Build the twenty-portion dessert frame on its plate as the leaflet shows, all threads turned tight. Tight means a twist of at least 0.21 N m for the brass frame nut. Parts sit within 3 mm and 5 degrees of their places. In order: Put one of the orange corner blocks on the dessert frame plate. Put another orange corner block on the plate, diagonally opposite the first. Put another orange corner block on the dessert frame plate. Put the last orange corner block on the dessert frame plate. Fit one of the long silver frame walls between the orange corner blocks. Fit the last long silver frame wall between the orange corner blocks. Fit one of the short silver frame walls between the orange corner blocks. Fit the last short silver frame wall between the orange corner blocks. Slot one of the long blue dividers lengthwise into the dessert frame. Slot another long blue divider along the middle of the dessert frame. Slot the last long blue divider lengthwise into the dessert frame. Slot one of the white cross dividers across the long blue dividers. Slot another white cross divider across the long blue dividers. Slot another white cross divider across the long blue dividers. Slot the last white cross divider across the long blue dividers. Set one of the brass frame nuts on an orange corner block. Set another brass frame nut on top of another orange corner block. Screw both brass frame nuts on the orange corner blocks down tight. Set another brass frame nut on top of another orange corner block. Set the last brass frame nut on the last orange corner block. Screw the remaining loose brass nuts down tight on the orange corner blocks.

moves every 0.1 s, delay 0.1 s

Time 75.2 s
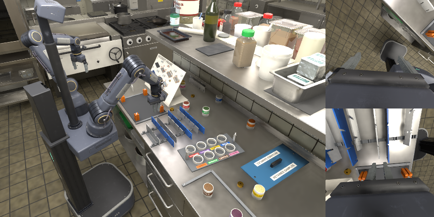C536 R493732557499600500413499451020e465623504 L340695642500600500588500452110e305611576

R551500493
R552500493e520519499
R552500492
R549500492
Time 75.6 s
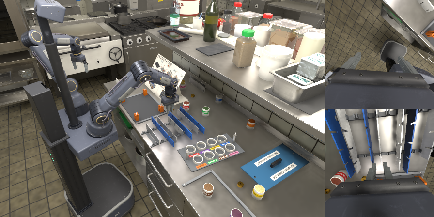C536 R516732554499600500413499451020e473631504 L340695642500600500588500452110e305611576

R548499493
R545499494
R537500495501499499500
R528500496
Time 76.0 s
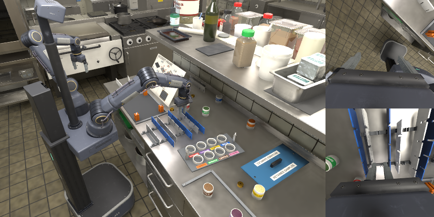C536 R535732552499600500413499450020e480641506 L340695642500600500588500452110e305611576

R519499497500500499500
R510499498
R504499499
hold
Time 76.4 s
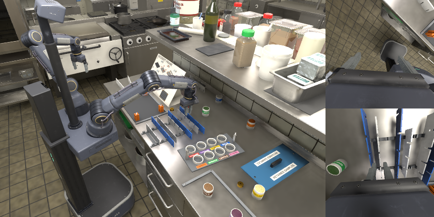C536 R541732551500600500413500450020e482644508 L340695642500600500588500452110e305611576

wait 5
R499499500
hold
hold
hold
R498508499
R498517499
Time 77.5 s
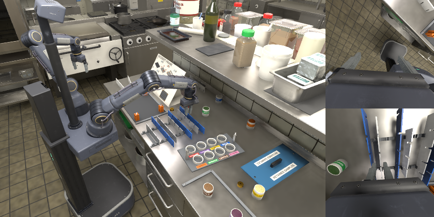C536 R541732551500600500413500450020e483645508 L340695642500600500588500452110e305611576

R498523499
R499523499
R499520499e506512499
R499515499
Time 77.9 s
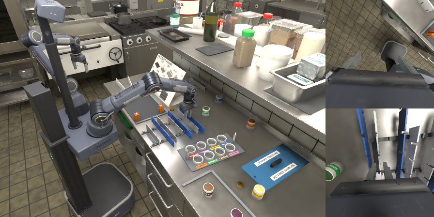C536 R541742551500600500413500450020e485649508 L340695642500600500588500452110e305611576

R499508499
hold
hold
R499499500500500500480
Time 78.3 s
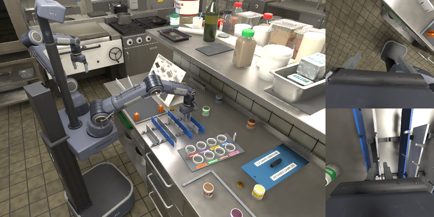C536 R541746551500600500413500450020e485650508 L340695642500600500588500452110e305611576

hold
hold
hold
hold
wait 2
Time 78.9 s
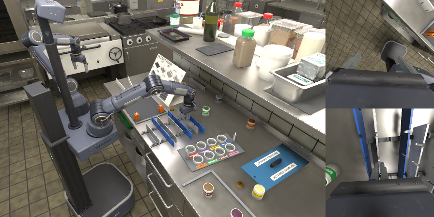C536 R541746551500600500413500450004e485650508 L340695642500600500588500452110e305611576

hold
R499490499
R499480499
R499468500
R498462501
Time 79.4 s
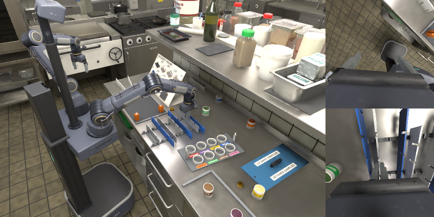C536 R540738551500600500413500450004e484647508 L340695642500600500588500452110e305611576

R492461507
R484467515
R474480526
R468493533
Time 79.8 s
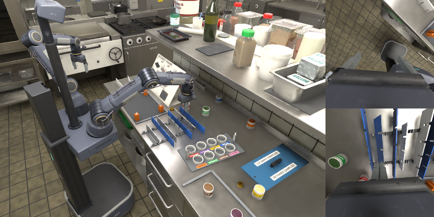C536 R534725558500600500413500450000e478639509 L340695642500600500588500452110e305611576

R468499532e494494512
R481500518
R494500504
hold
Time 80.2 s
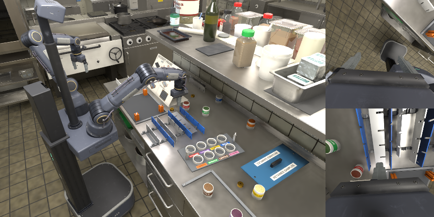C536 R526725566500600500413500450000e477637513 L340695642500600500588500452110e305611576

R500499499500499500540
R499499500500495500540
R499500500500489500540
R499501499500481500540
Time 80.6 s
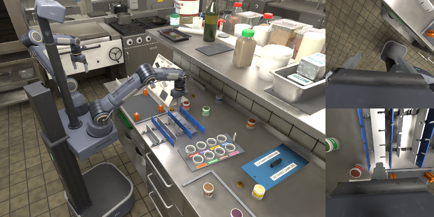C536 R526725566500600500418500443000e477637512 L340695642500600500588500452110e305611576

R499501500500475500540
R499502500500471500540
R499502500500469500536
R499502500500469500500
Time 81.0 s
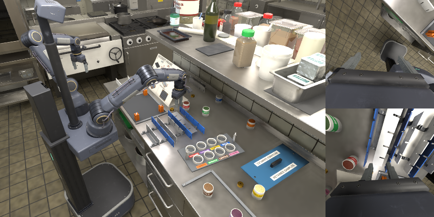C536 R526726567500600499449500414054e478639511 L340695642500600500588500452110e305611576

R499501501500469500500
R499501500500469500500e506507495
R499502500500469500500
R499502500500468500500
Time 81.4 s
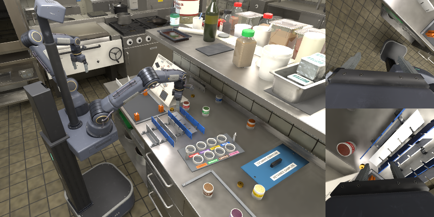C536 R525727567500600500494500400061e480641509 L340695642500600500588500452110e305611576

R499502500500469500500
R499502500500469500500
R499502500500469500500
R499502501500469500500
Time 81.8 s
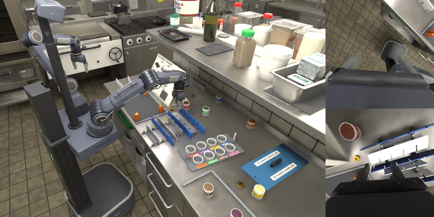C536 R525728568500600500541500409061e481643508 L340695642500600500588500452110e305611576

R499502500500469500500
R499502500500468500500e505508495
R499502500500469500500
R499502500500469500500
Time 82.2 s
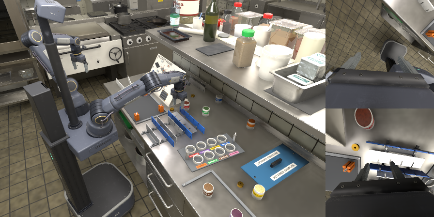C536 R525729568500600500578500437061e483646506 L340695642500600500588500452110e305611576

R499502501500468500500
R498503501500469500500
R499503500500469500500
R499504500500469500500
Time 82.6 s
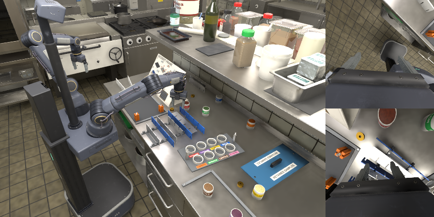C536 R525731568500600499598500480061e485648506 L340695642500600500588500452110e305611576

R499504500500469500500e505509496
R499504500500469500500e505510496
R499505500500470500500e504509497
R499505501500474500500
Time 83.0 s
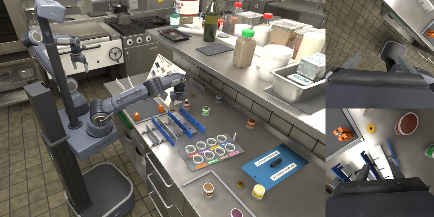C536 R525733569500600500596500527061e487652504 L340695642500600500588500452110e305611576

R499506500500479500500
R499507500500486500500
R499507499500491500500
R499504499
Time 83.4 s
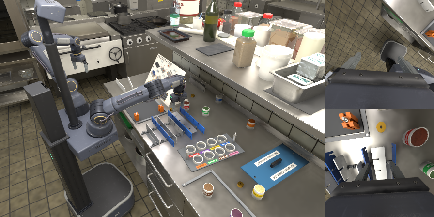C536 R525736569500600499587500549061e488654504 L340695642500600500588500452110e305611576

hold
hold
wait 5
R500507500
R500515500501499500500
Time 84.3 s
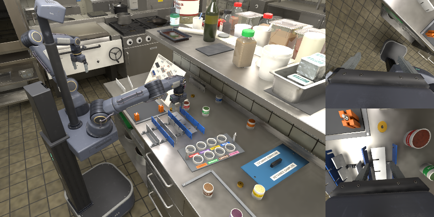C536 R525737569500600499587500550061e488655504 L340695642500600500588500452110e305611576

R500519500
R500517500
R499514500
R499511499
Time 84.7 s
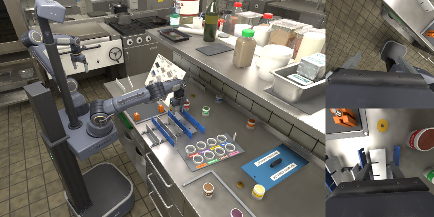C536 R525745569500600500586500550061e489659505 L340695642500600500588500452110e305611576

R500506499
hold
hold
hold
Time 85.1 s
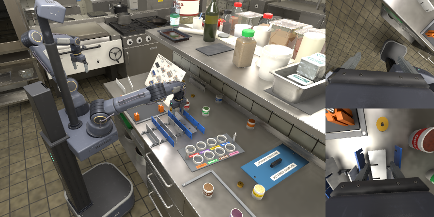C536 R525747569500600500586500550061e490660505 L340695642500600500588500452110e305611576

R499500500
R499502500
R499504499
R499504499
R498503499
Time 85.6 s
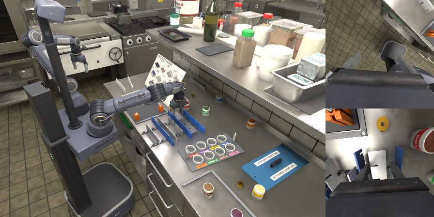C536 R525749569500600500586500550061e490661506 L340695642500600500588500452110e305611576

R499503500
R499503500
R499503500500500499500
R499502499
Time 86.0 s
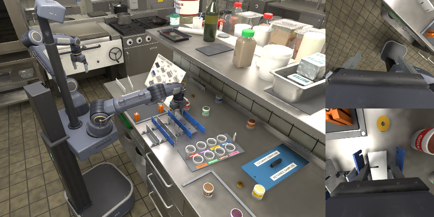C536 R525751569500600500586500550061e490661506 L340695642500600500588500452110e305611576

R499501499
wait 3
R500499499500500500479
hold
hold
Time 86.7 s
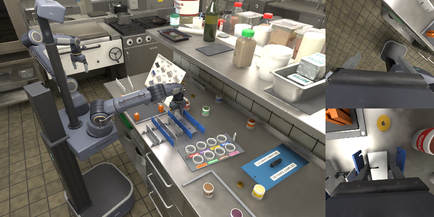C536 R525751569500600500586500550061e490661506 L340695642500600500588500452110e305611576

R499499500
hold
hold
R499494499
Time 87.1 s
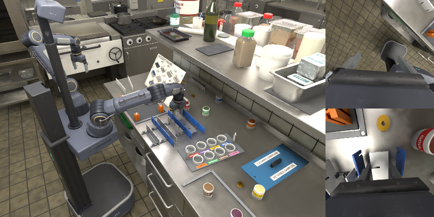C536 R525751569500600500586500550050e490661506 L340695642500600500588500452110e305611576

R499486499
R499475500e497490497
R499465500e495486496
R498459500499501500500e493482497
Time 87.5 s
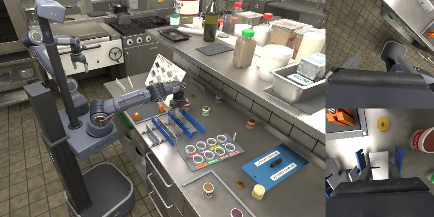C536 R525744569500600500586500550050e489657504 L340695642500600500588500452110e305611576

R496458501499502500500
R488463506500507500500
R476470513500515500500
R466478519500522500500
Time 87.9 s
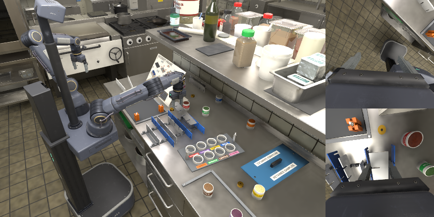C536 R521727571500600500590500543050e484648505 L340695642500600500588500452110e305611576

R460483523500526500500
R458486524499527500500e489486515
R457486524499527500500
R457486524500527500500
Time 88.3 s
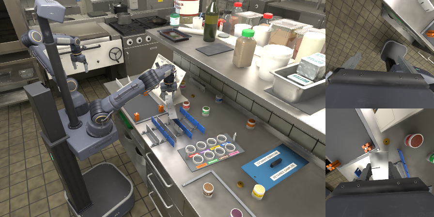C536 R504720582501600500600499505050e479640511 L340695642500600500588500452110e305611576

R457485524500528500500
R457486524500528501500
R459486523500527500500
R463488521500524500500
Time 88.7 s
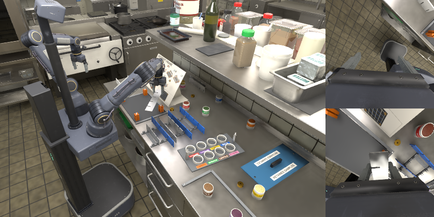C536 R485714593500600500593500463050e472634519 L340695642500600500588500452110e305611576

R466489519500522500500e489495517
R472491515500518500500
R478492511500514501500
R483494509500511501500
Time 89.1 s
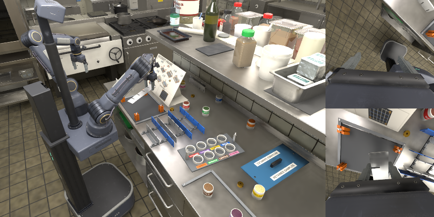C536 R472710601501600500577499436050e468631526 L340695642500600500588500452110e305611576

R488496506500507500500
R492497504501504501500
R494497503503502504500
R494498504507500508500
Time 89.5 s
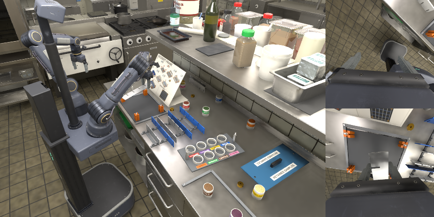C536 R467709604499600501570501429050e466631527 L340695642500600500588500452110e305611576

R492499506511500511500
R489499509514500514500
R487498512516499516500
R486497513517499518500e520517481
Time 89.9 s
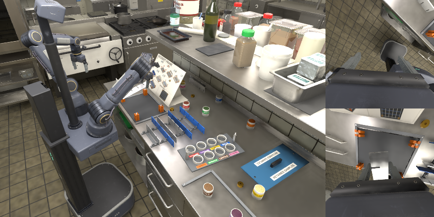C536 R463709608482597518568526431050e472633520 L340695642500600500588500452110e305611576

R485496513518500518500e523521481
R487496512517500517500
R489495510515500516500
R490496508512500513500
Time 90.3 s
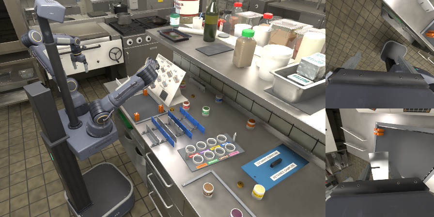C536 R457707614459581541558558442050e481643513 L340695642500600500588500452110e305611576

R493497505509500509500
R495498502505500505500
R498499500502500502500
hold
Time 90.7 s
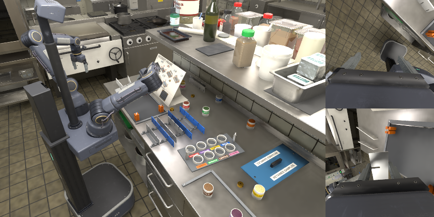C536 R455707616451571550550570449050e484647510 L340695642500600500588500452110e305611576

hold
hold
hold
L508500497500501500460
L518500494500502500460
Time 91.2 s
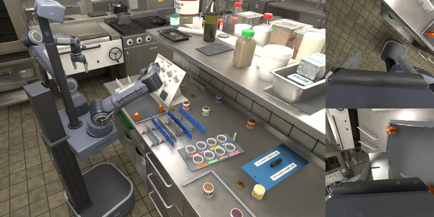C536 R455707616451571550550570450050e484647510 L341695642500600500588500452110e306611577

L530500491500503500460
L540501489500504500460
L546501488500505500460
L549501487500506500460
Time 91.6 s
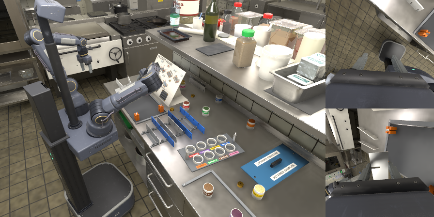C536 R455707616451571550550570450050e484647510 L358695638500600500585500447070e309610582

L550501487500506499460
L550501487500506499461
L549501487500505499500
L549501487500505500500
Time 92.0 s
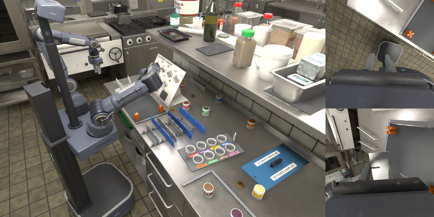C536 R455707616451571550550570450050e484647510 L380696632500600500580500440020e319608592

L549501488500506500500
L549501488500506499500
L548501487500505499500
L545501488500505499500
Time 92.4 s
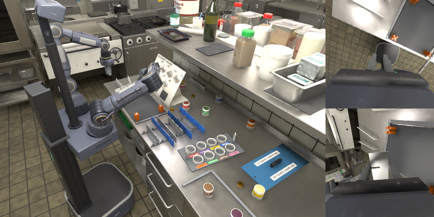C536 R455707616451571550550570450050e484647510 L402697627500600500574501433020e334608600

L538501490500504499500
L532501491500503499500
L522500494500503499500
L514500495
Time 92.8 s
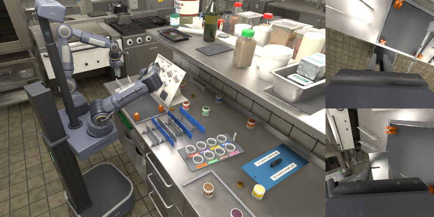C536 R455707616451571550550570450050e484647510 L416697624500600500570500429020e345610604

L508500495498501498500
L506499494495500495500
L508499491492500491500
L511499487488500487500
